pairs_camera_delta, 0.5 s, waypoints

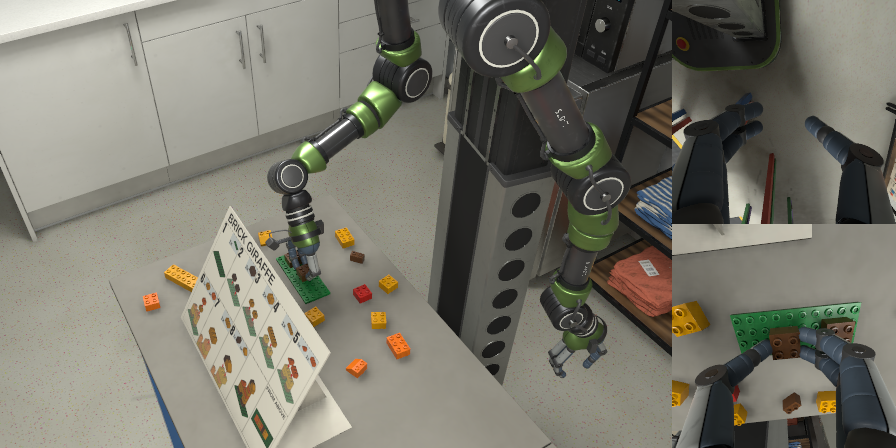R -70 103 1575, 0 71 70, -47 -62 63, 25, tips 0 -20 144, 12 23 146, -12 23 146. L 537 319 1559, 3 73 68, 98 -16 12, 46, tips 0 32 145, 12 -31 147, -12 -31 147. Base. Camera 1985, -2 -73 -68

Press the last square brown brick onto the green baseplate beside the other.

R: position x=+0 y=+9 z=+8 rotation rx=-0.1 ry=-0.1 rz=+0.0 grip=-15 thumb thumb_x=+0 thumb_y=+23 thumb_z=-10 index index_x=+0 index_y=-20 index_z=-7 middle middle_x=+0 middle_y=-20 middle_z=-7 | L: position x=+0 y=+0 z=+0 grip=-1 thumb thumb_x=+0 thumb_y=+0 thumb_z=+0 index index_x=+0 index_y=+0 index_z=+0 middle middle_x=+0 middle_y=+0 middle_z=+0 | base forward=+0 left=+0 turn_left=+0.0
